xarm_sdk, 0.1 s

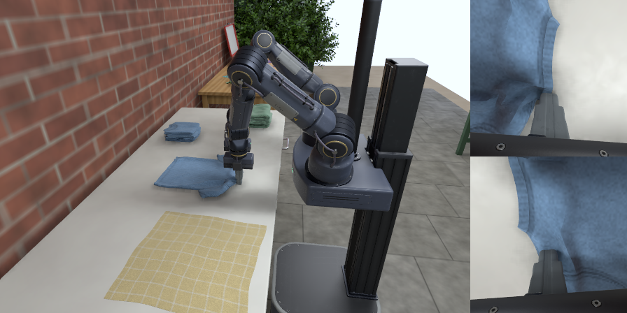R 410 -61 815, 0 6 -100, 100 0 0, 0. L 384 67 814, 0 -5 -100, -100 1 0, 0. Base. Camera 212 1088 1457, 16 -88 -46, -99 -17 -3
right.set_servo_cartesian([410.2, -61.3, 814.5, 179.8, -3.2, 89.8])
right.set_gripper_position(0)
left.set_servo_cartesian([383.7, 67.4, 814.0, -179.7, -3.0, -90.4])
left.set_gripper_position(0)
base.move(0.0, 0.0, 0.0)

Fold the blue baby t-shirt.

right.set_servo_cartesian([405.2, -61.3, 812.9, 179.9, -3.2, 89.8])
right.set_gripper_position(24)
left.set_servo_cartesian([378.7, 68.4, 812.4, -180.0, -2.9, -90.5])
left.set_gripper_position(28)
